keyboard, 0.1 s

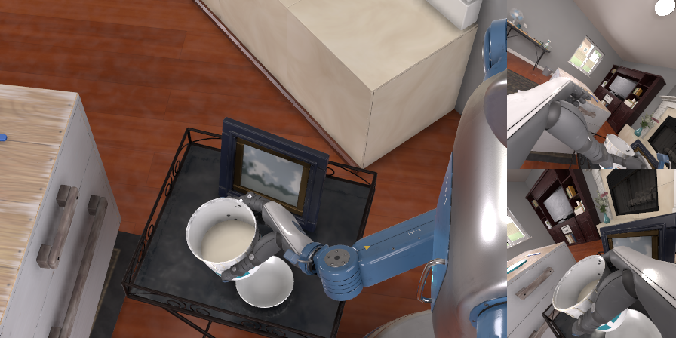R -103 1575 815, -86 51 1, -2 -6 100, 136, tips 18 -12 176, 30 153 175, 4 141 178, -18 139 173, -39 137 151. L -103 1421 479, 0 17 99, 96 26 -5, 136, tips 21 15 175, 30 -148 177, 6 -149 178, -18 -150 173, -40 -147 146. Camera 2186, -3 85 53, 100 3 0

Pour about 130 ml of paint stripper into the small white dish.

R> d20 r1 w1 i1 e2 l2 x14
